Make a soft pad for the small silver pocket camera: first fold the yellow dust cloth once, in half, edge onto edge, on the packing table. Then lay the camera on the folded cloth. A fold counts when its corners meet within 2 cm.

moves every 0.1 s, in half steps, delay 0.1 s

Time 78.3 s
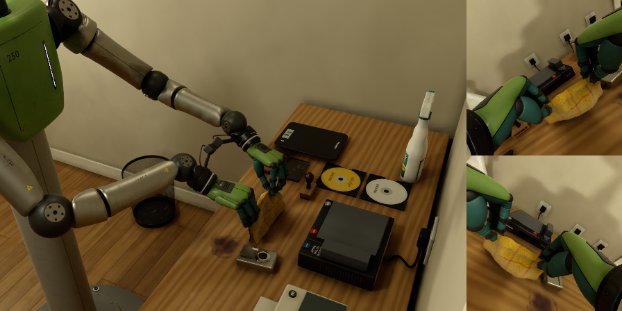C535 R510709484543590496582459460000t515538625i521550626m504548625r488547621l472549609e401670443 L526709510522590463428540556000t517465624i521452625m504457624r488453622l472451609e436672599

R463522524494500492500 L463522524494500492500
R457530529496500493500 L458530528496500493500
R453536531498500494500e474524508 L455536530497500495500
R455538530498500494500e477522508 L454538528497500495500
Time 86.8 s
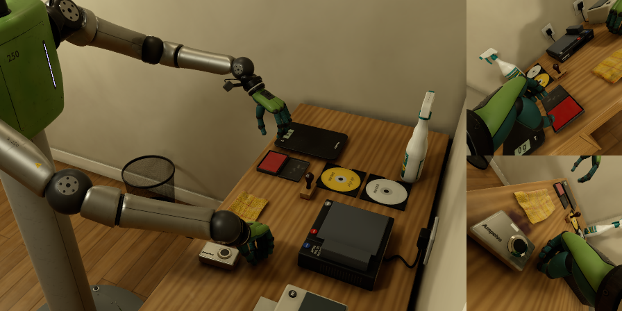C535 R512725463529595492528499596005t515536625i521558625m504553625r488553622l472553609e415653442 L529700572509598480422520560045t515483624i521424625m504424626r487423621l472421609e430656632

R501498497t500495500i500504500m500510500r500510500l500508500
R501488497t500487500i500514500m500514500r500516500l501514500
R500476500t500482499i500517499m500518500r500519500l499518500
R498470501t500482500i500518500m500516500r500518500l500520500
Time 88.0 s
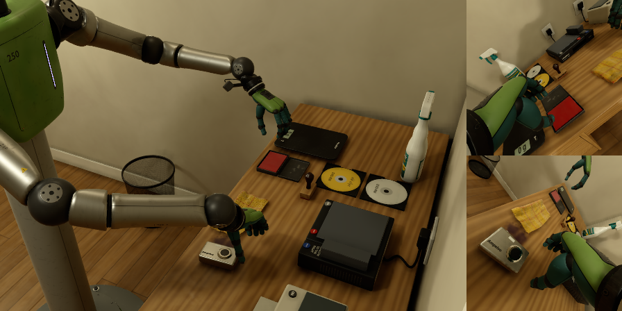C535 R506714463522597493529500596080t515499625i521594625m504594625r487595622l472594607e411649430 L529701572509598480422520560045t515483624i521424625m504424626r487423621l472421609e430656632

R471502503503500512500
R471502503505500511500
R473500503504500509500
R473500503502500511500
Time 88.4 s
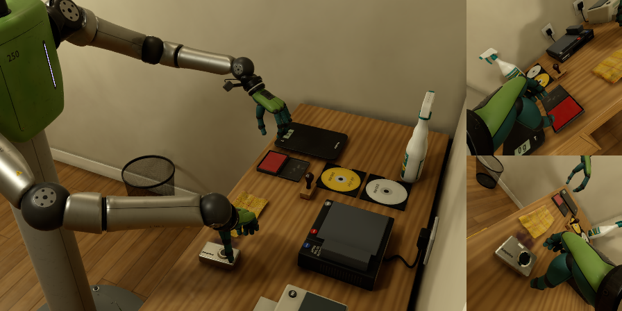C535 R499714464514599496529500596080t515499625i521594625m504594625r487595622l472594607e408650427 L529700572509598480422520560045t515483624i521424625m504424626r487423621l472421609e430656632

R473500503503502512500
R471500503503502512500
R473500503504500509500
R475502502504500509500
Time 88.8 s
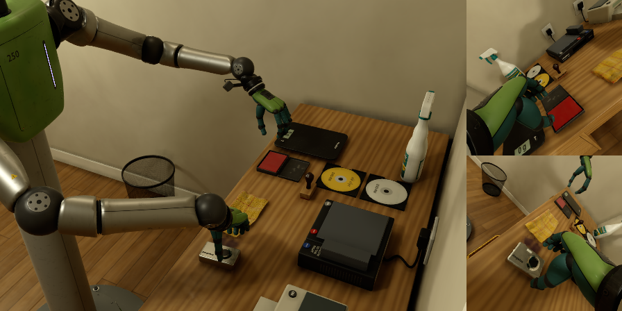C535 R493713465505600498530500595080t515499625i521594625m504594625r487595622l472594607e406650424 L529700572509598480422520560045t515483624i521424625m504424626r487423621l472421609e430656632

R481500503503500508500
R491500501501500504500
hold
hold
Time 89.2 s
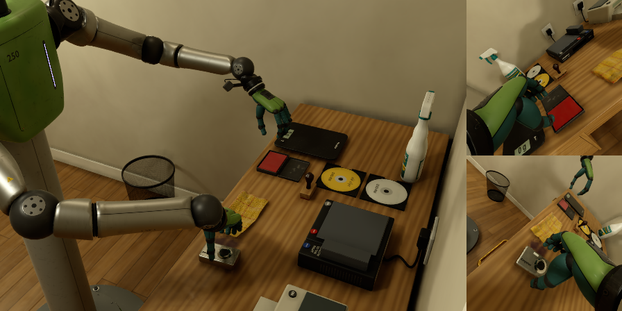C535 R488714465500600500530500596080t515499625i521594625m504594625r487595622l472594607e405651423 L529700572509598480422520560045t515483624i521424625m504424626r487423621l472421609e430656632

R498512501t500501500i500498500m500498500r500499500l500497501
R497524502500502500500t500504500i500496500m500495500r500496500l500495502
R497536502i500495500l500495501
R497540502t500503500i500495500m500495500r500496500l500496500
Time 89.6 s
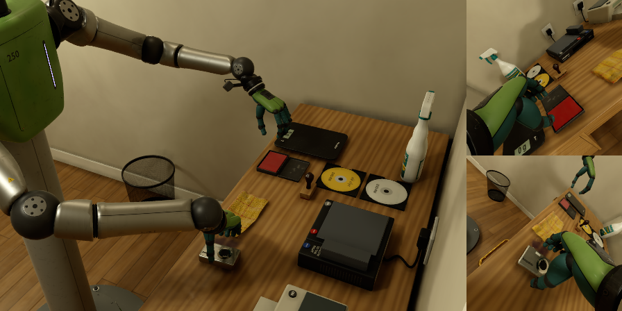C535 R488716466500600500530500595076t515501625i521592625m504592625r487594622l472590609e404652424 L529700572509598480422520560045t515483624i521424625m504424626r487423621l472421609e430656632

R498536501t500503500i500495500m500495500r500496500l500496500
R500528500t500503500i500495500m500495500r500496500l500495500
R500516500t500503500i500495500m500495500r500496500l500495500
Rt500503500i500495500m500495500r500495500l500496500
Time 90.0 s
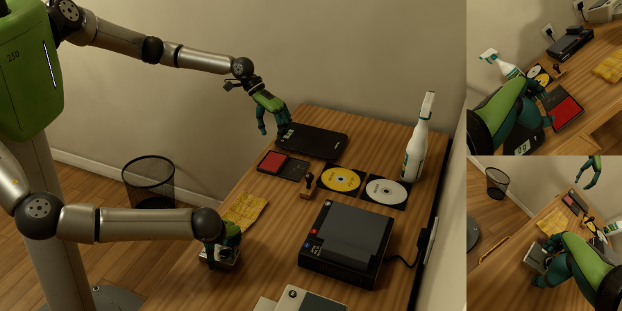C535 R488724466500600500530500595066t515505625i521585625m504585625r488588622l472584609e404655427 L529700572509598480422520560045t515483624i521424625m504424626r487423621l472421609e430656632

Rt500504500i501500500m500495500r500495500l500496500
Ri500501500m500495500r500495500l500495500
Rt500504500i500502500m500495500r500495500
Rt500504500m500500499r500495500l500495500
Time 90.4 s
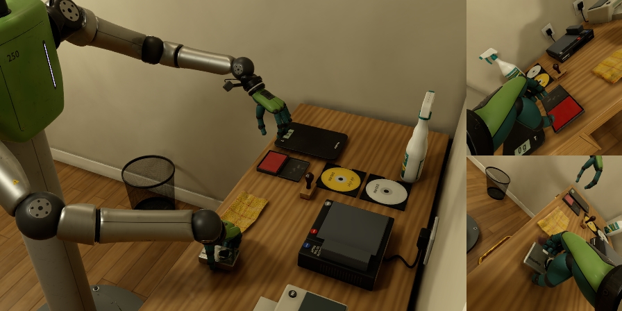C535 R488725466500600500530500595058t515508625i521583625m504580626r488582622l472578609e404656427 L529700572509598480422520560045t515483624i521424625m504424626r487423621l472421609e430656632

Rt500507500i500496500m500498499r500495500l500501500
Rt501521498i500489499m500494499
Rt502533493i500482498m501490498r500495499
Rt502535492i500483497m501489497r500494499l501500500
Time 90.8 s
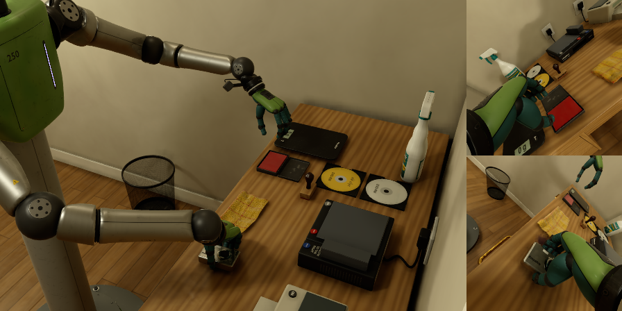C535 R488725466500600500530500595054t516511625i521581625m504579625r487578622l472577609e404656427 L529700572509598480422520560045t515483624i521424625m504424626r487423621l472421609e430656632

Rt501536491i499480497m501485497l500498500
hold
R500496500
R501482502r501494499l500498500e502488489
R503466505500502500500e501482483
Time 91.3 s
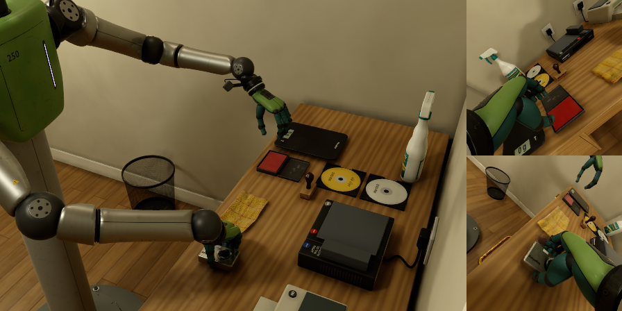C535 R488724466500600500530500595052t517512625i520580625m504578626r487577622l472576609e404656427 L529700572509598480422520560045t515483624i521424625m504424626r487423621l472421609e430656632

R504462509502512499500e493486478
R505466511500524500500t499537490l500498500
R506472513500532500500
R507478514500536500500
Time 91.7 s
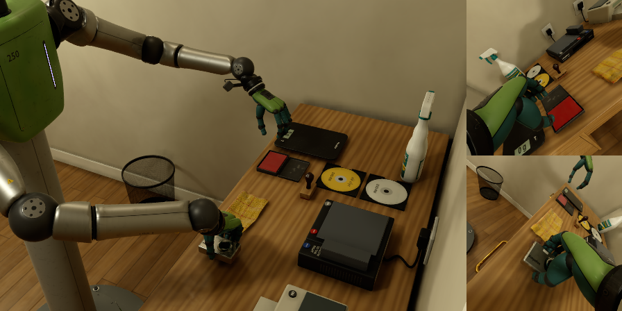C535 R488717468500600500539500592052t517512625i520580625m504578626r488577622l472574609e403652422 L529700572509598480422520560045t515483624i521424625m504424626r487423621l472421609e430656632

R506482520500536500500
R508486523500536500500
R513488530500536500500
R515490533500536500500
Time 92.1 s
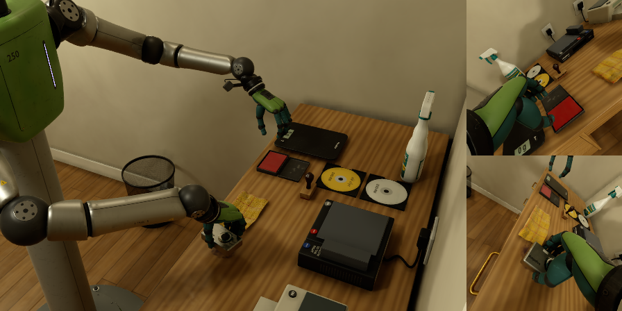C535 R490713472500600500563500578052t516512625i520580625m504578626r488577622l472574609e401651419 L529700572509598480422520560045t515483624i521424625m504424626r487423621l472421609e430656632

R514494539500536500500
R515496540500536500500
R517498539500536500500t498537490l501498500e516502520
R516500538500538500500e516506523
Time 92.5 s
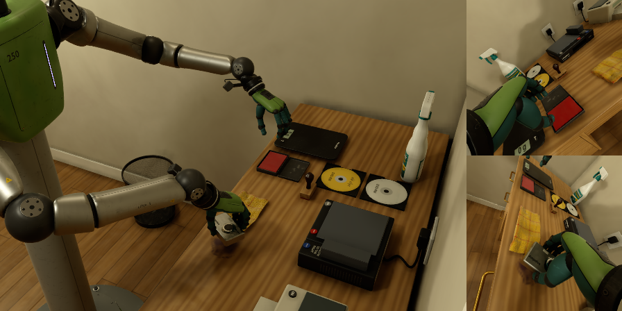C535 R493712480500600500582500558052t516512625i520580625m504578626r488577622l472574609e403652422 L529700572509598480422520560045t515483624i521424625m504424626r487423621l472421609e430656632

R515498536500538500500e513512527
R512498535500536500500e512516533
R513498534500536500500e515516536
R513500534500536500500e516514542
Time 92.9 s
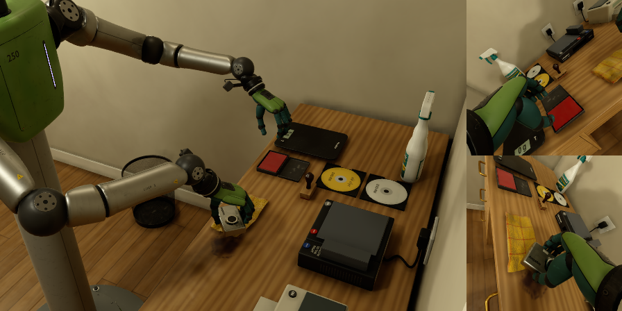C535 R496712488500600500594500533052t515512624i520579625m504578626r488577622l473574609e407654428 L529700572509598480422520560045t515483624i521424625m504424626r487423621l472421609e430656632

R516500538499536498500e517514547
R515498540499536498500e520512554
R515500540500538500500e521510556
R514504539500538500500
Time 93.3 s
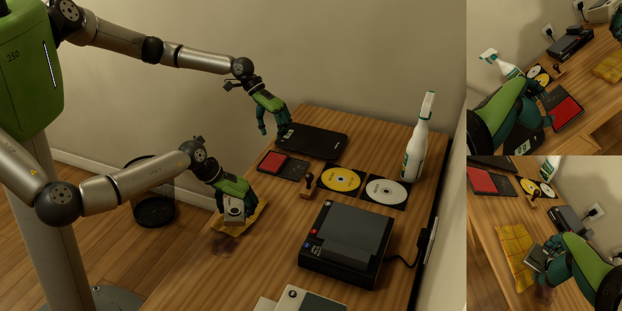C535 R500712496500600500600500506052t515512624i520579625m504578626r488577622l473574609e410657439 L529700572509598480422520560045t515483624i521424625m504424626r487423621l472421609e430656632

R512508533500536500500
R511510527500534500500
R508510519500532500500
R506512516499530498500
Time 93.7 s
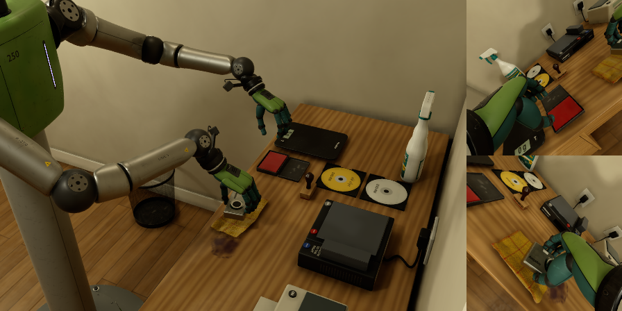C535 R503714503500600501597500478052t515512624i520579625m504578626r488577622l473574609e414659451 L529700572509598480422520560045t515483624i521424625m504424626r487423621l472421609e430656632

R503518512499528498500e514494539
R502522511498526501500e518484534
R504526507500520500500e516484528
R503530505500512500500e510488522
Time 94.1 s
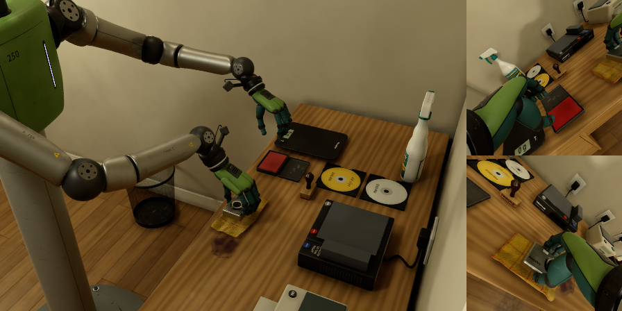C535 R504718506500600500590500457052t515512624i520579625m504578626r488577622l473574609e417658460 L529700572509598480422520560045t515483624i521424625m504424626r487423621l472421609e430656632

R501528502e507492514
R501518502e506494508
R500508500500500500500e502496503
hold
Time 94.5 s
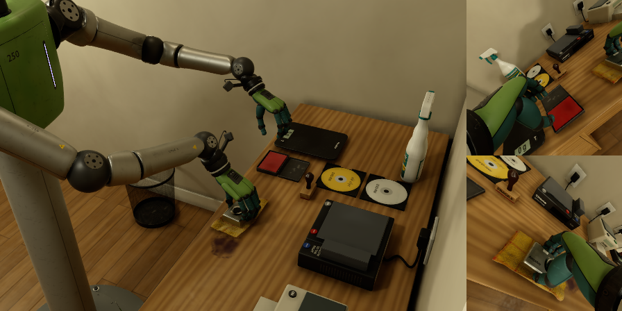C535 R504724507500600500588500452052t515512624i520579625m504578626r488577622l473574609e418656464 L529700572509598480422520560045t515483624i521424625m504424626r487423621l472421609e430656632

Rt503540490i500478496m500484497r500495499l500498500
hold
R500500500
R500502500
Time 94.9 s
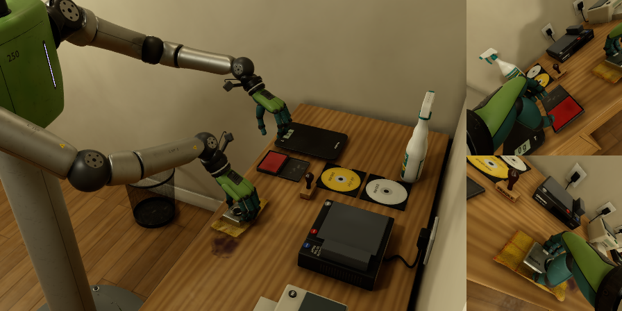C535 R504724507500600500588500452052t516511625i521579626m503577626r487576622l472573609e419656464 L529700572509598480422520560045t515483624i521424625m504424626r487423621l472421609e430656632

R500504500t502541489m501484496l500498500
R500506500
R500500500
hold
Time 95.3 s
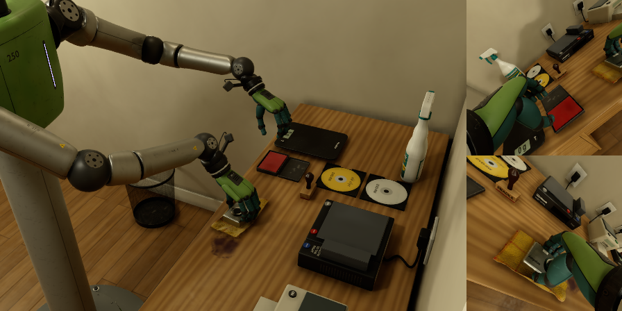C535 R504724507500600500588500452052t517511625i521579626m504577626r487576622l472572609e418656464 L529700572509598480422520560045t515483624i521424625m504424626r487423621l472421609e430656632

R500500500
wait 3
Ri500478495m501486496r500495499l500498500
Rt500535492i500482497m501489497r500498500l500501500
Rt498515499i500496500m500500499r500507500l499507501
Rt498496500i500509500m500510499r500512500l498516500
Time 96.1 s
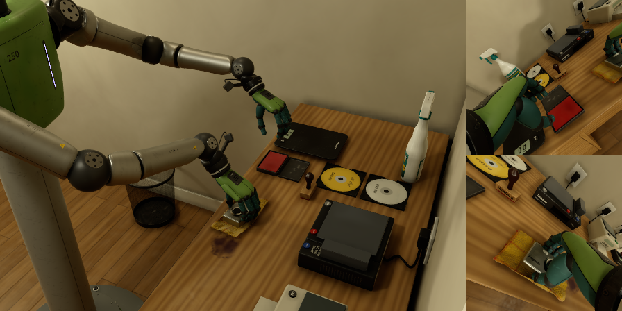C535 R504724507500600500588500452052t517511625i521579626m504577626r487576622l472573609e418656464 L529700572509598480422520560045t515483624i521424625m504424626r487423621l472421609e430656632

Rt498491500i500512500m500511500l500518498
Rt499489499i500512499m500513499r500510500
Rt499490499i500506499m500507499
Rt499493499i500501499m500502499l501502499
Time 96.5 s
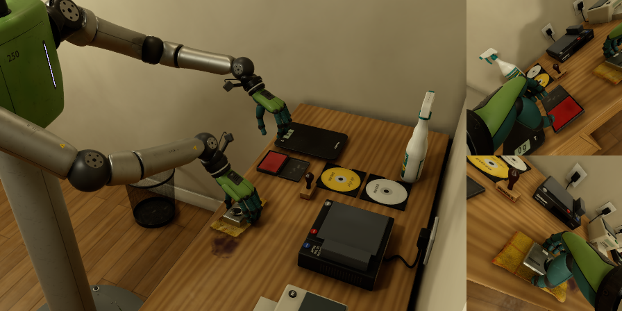C535 R504724507500600500588500452073t515503624i521592625m504591625r487590622l472592608e418656464 L529700572509598480422520560045t515483624i521424625m504424626r487423621l472421609e430656632

Rt500498500i500499500m500499500l500501500
R500492500t500502500
R500478500
R500460500
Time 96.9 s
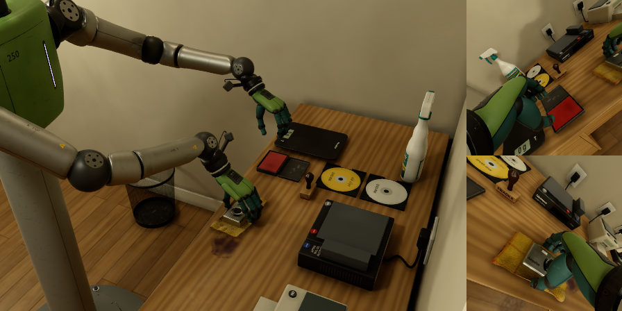C535 R504723507500600500588500452076t515501624i521592625m504591625r487592622l472593608e419656464 L529700572509598480422520560045t515483624i521424625m504424626r487423621l472421609e430656632

R498446501e515468476
R490434507e519458471
R481426511e514466471
R471432514e506478477
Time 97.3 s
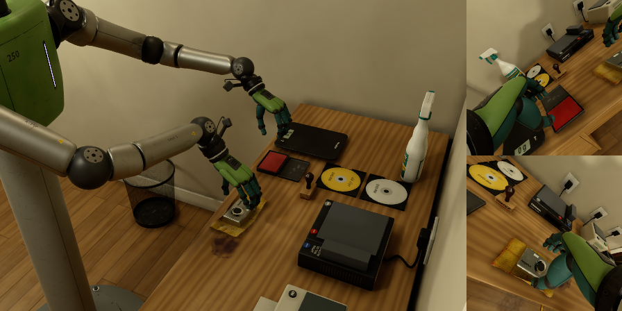C535 R503710508501600500588500452075t515502624i521592625m504591625r487592622l472593608e421650459 L529701572509598480422520560045t515483624i521424625m504424626r487423621l472421609e430656632

R468446517e503486483
R472462516
R482474512
R489486505
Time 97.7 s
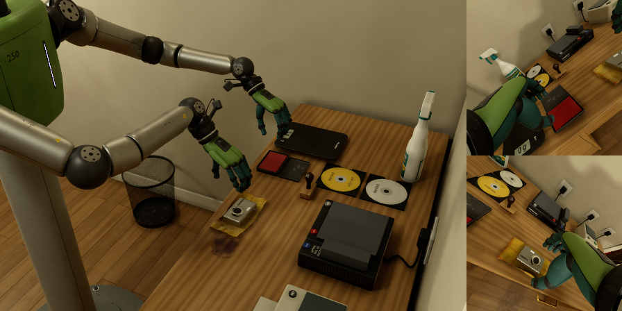C535 R496699511501600500588500452075t515502624i521592625m504591625r487592622l472593608e422647455 L529700572509598480422520560045t515483624i521424625m504424626r487423621l472421609e430656632

hold
hold
hold
hold
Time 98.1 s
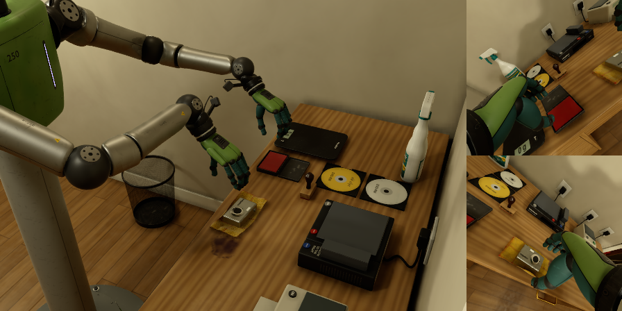C535 R495698512500600500588500452075t515502624i521592625m504591625r487592622l472593608e422646454 L529700572509598480422520560045t515483624i521424625m504424626r487423621l472421609e430656632

hold
hold
hold
hold
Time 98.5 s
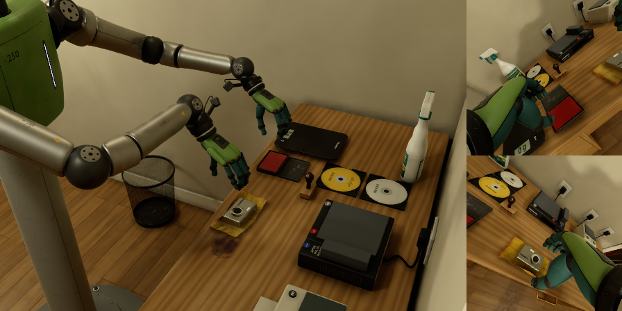C535 R495698512500600500588500452075t515502624i521592625m504591625r487592622l472593608e422646454 L529700572509598480422520560045t515483624i521424625m504424626r487423621l472421609e430656632

hold
hold
hold
hold
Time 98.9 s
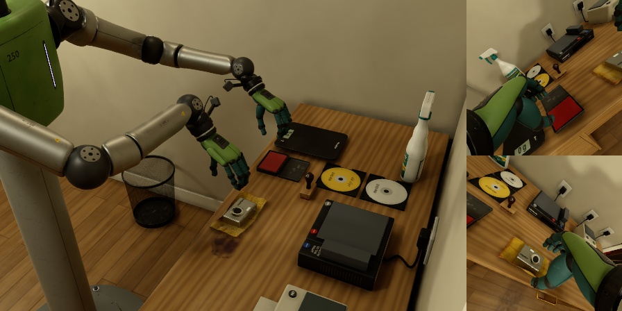C535 R495698512500600500588500452075t515502624i521592625m504591625r487592622l472593608e422646454 L529700572509598480422520560045t515483624i521424625m504424626r487423621l472421609e430656632

done
